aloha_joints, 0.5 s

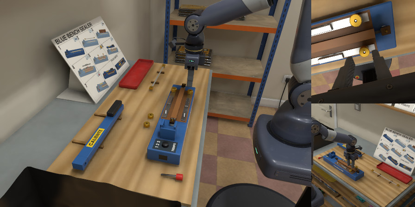R joints 11 22 96 0 63 167, 445 -72 986, 0 0 -100, 5 -100 0, 34. Torso joints 488. Base. Camera 381 759 1408, 20 -82 -54, -97 -25 2
[0.188, 0.385, 1.668, 0.002, 1.093, 2.907, 0.31, 0.488, 0.000, 0.000, 0.000]

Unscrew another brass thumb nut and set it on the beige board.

[0.198, 0.391, 1.686, 0.005, 1.070, 2.914, 0.31, 0.488, 0.000, 0.000, 0.000]
